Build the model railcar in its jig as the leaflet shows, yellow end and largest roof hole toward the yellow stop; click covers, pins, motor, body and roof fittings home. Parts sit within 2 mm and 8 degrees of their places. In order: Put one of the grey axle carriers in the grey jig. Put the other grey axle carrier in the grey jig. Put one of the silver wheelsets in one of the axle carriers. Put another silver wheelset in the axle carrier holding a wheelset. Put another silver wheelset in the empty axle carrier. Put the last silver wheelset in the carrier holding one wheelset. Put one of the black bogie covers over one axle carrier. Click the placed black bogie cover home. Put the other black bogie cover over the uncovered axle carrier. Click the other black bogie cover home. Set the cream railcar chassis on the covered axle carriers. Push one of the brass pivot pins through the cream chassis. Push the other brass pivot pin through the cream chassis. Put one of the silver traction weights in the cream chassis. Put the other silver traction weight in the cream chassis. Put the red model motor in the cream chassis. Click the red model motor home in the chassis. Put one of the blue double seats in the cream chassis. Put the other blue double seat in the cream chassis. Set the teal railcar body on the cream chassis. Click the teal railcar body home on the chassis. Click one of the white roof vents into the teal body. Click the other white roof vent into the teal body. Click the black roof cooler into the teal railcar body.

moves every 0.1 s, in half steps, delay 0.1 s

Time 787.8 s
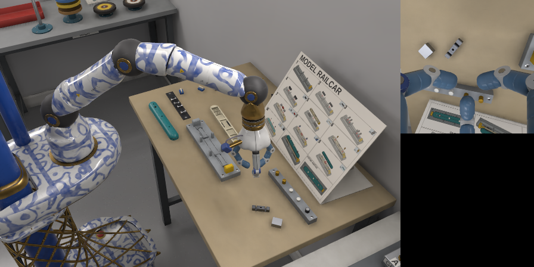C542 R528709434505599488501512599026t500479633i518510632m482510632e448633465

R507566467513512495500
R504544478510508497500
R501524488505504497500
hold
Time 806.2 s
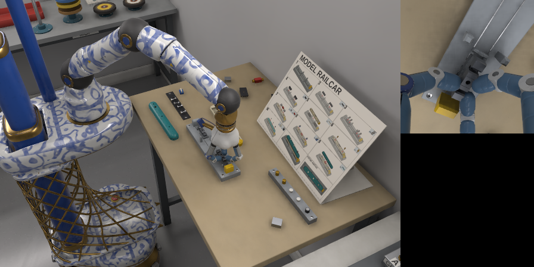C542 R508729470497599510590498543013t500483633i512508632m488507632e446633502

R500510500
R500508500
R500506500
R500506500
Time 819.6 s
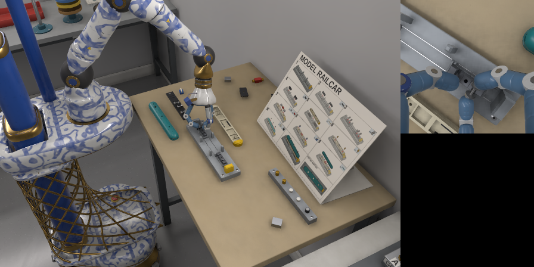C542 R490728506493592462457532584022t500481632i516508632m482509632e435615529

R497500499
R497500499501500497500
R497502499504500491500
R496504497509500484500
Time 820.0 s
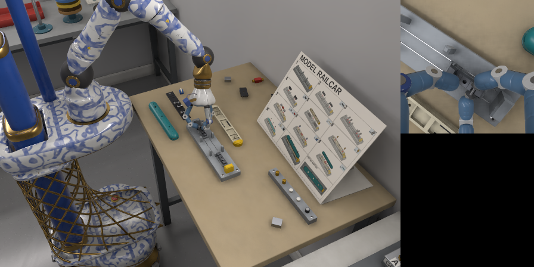C542 R490728506494592462457532585022t500481632i516508632m482509632e434614529

R496506497511500478500
R496508497512500475500
R497508499509500479500
R498508501507500487500
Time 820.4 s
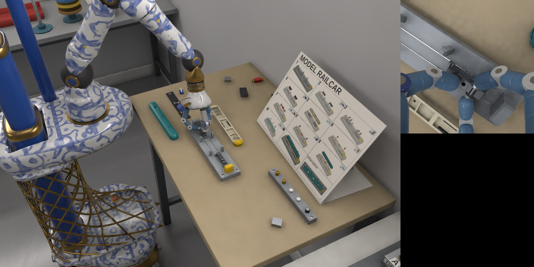C542 R489730506509595469462532587022t500481632i516508632m482509632e429611528

hold
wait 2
Ri497500499
Rt500499500i499501499m502501499
Rt500497501i502503500m499502500
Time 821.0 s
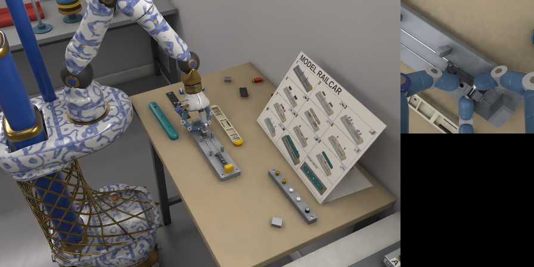C542 R489731506512595471464532588022t500481632i516508632m482509632e428610528

Rt500495501i504504500m498503500
Rm497503501
Ri503502500
hold
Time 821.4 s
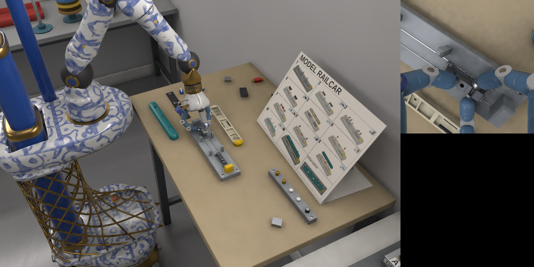C542 R489731506512595471464532588029t500477632i519511632m480511632e428610528

hold
hold
R499482503
R496466509t500498500i501501500m499500500
R482460535500496500500
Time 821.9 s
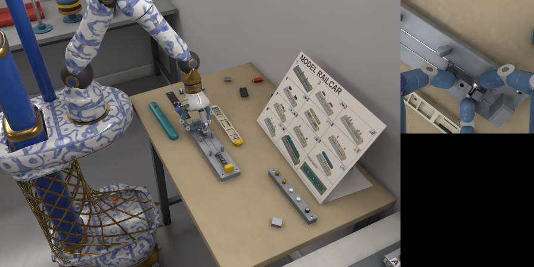C542 R489729506512595471464532588032t500476632i521512632m479512633e427610528

R465466565500494500500
R449480594498492501500
R443498608498490501500
R446518602501490502500
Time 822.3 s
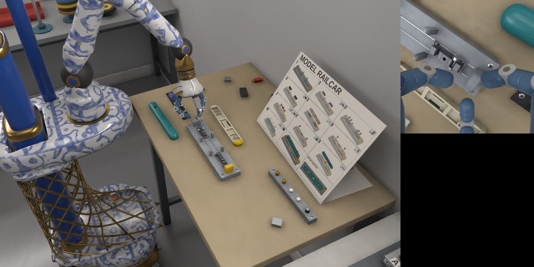C542 R483723518514595470460533586034t500474632i522513632m478512633e418605532

R456532583501494502500
R473538551501496502500
R488532525
R495518507
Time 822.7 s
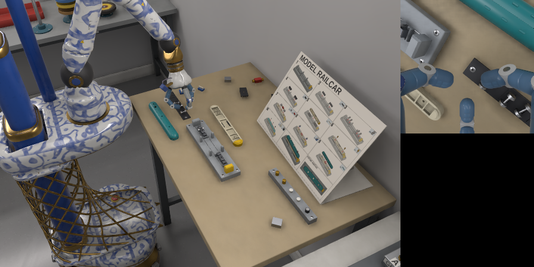C542 R474728535515594470456533583035t500474632i522513632m478512633e417605538

hold
hold
hold
R499510498500502500500
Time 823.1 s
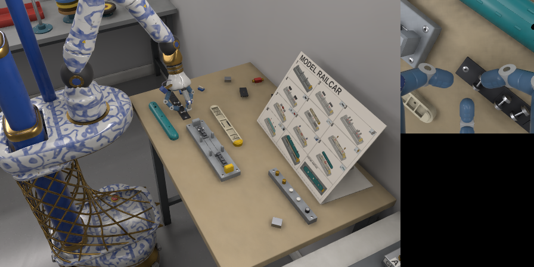C542 R474730536515594471456533583035t500474632i522513632m478512633e418606539

R497518499500504500500
R496522500
R498518501500502500500
R500514500
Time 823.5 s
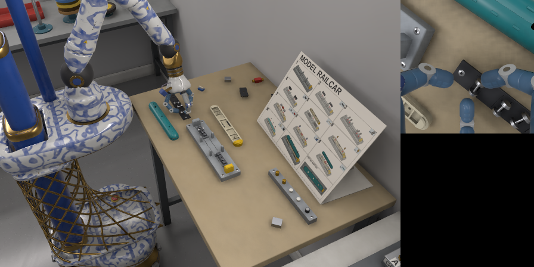C542 R473734536514594471457533584035t500474632i522513632m478512633e421607540

R500510500
hold
hold
hold
Rt500506500i496497500m505497500
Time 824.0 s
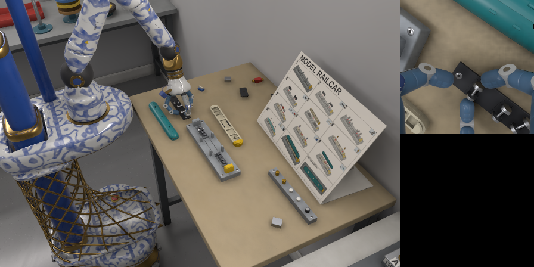C542 R473735536514594470457533584035t500474632i522513632m478512633e423608541

hold
Ri496497500m505497500
Rt500503500i496498500m504498499
Rt500498500i499500500m501500499
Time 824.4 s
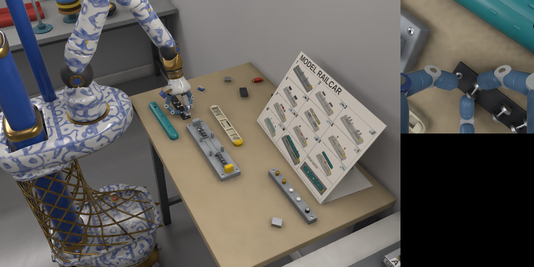C542 R473735536514594471457533584024t500480632i518510633m483509633e423608541

Rt500499499i498499498m503499498
Ri498499498
Rt500502499i497498498m504498498
hold
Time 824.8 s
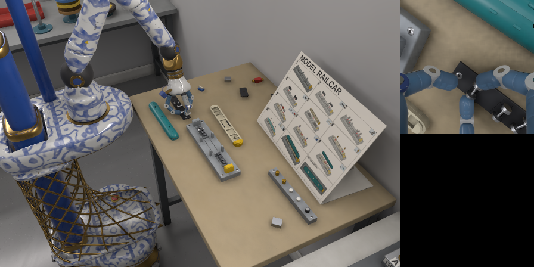C542 R473735536514594471457533584024t500480632i518509632m483509632e423608541

Rt500501500
hold
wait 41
R501484497
R505466493499500503500
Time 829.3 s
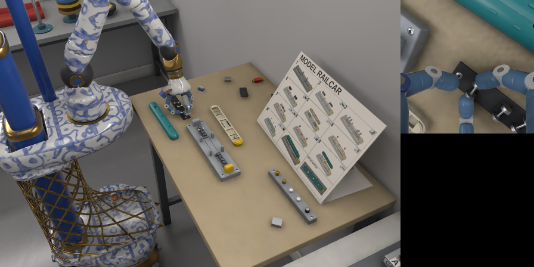C542 R473735536514594471457533584022t500481631i518509632m484508632e423608541

R518452470498502505500
R531448444496502509500
R546456421493504513500
R554470407492504514500
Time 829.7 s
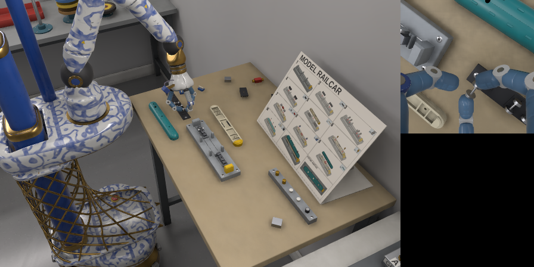C542 R476727531511595469457532584022t500481631i518509632m484508632e419606537

R559486400492504515500
R557496403492504514500
R549506414491504512500
R538512432491502509500
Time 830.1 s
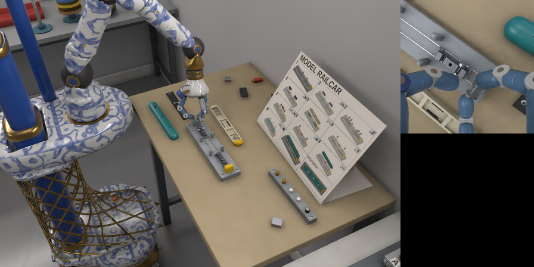C542 R487723511499594465456531584022t500481631i518509632m484508632e427610530

R525516457495502507500
R513516477
R504510491
hold
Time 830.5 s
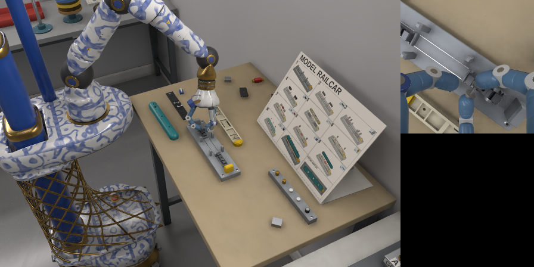C542 R493726500493592462455531584022t500481631i518509632m484508632e435615527

hold
hold
R500500500
R500502500
R501506502500498500500
